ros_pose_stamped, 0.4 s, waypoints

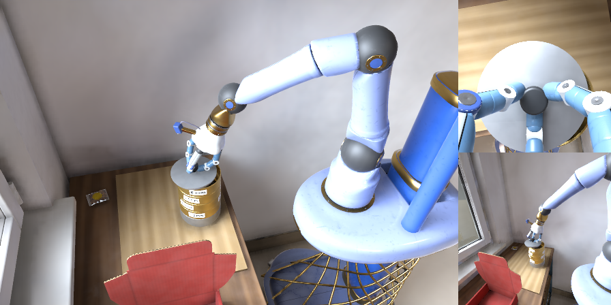R 511 -96 246, 40 -8 -91, -58 -79 -18, 21, tips 0 -19 146, 15 9 146, -16 9 146. Base. Camera 604 665 1005, -18 -71 -68, -97 22 2
pose: {position: {x: 0.5115, y: -0.0962, z: 0.2464}, orientation: {x: -0.923, y: 0.321, z: -0.208, w: 0.027}}
gripper: {position: 0.0215}
thumb: {thumb_x: 0.0000, thumb_y: -0.0193, thumb_z: 0.1460}
index: {index_x: 0.0155, index_y: 0.0094, index_z: 0.1462}
middle: {middle_x: -0.0163, middle_y: 0.0094, middle_z: 0.1458}
base: {forward: 0.0000, left: 0.0000, turn_left: 0.000}

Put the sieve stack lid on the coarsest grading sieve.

pose: {position: {x: 0.4940, y: -0.1148, z: 0.2447}, orientation: {x: -0.919, y: 0.335, z: -0.208, w: 0.020}}
gripper: {position: 0.0067}
thumb: {thumb_x: 0.0000, thumb_y: -0.0068, thumb_z: 0.1401}
index: {index_x: 0.0002, index_y: -0.0002, index_z: 0.1376}
middle: {middle_x: -0.0011, middle_y: 0.0002, middle_z: 0.1376}
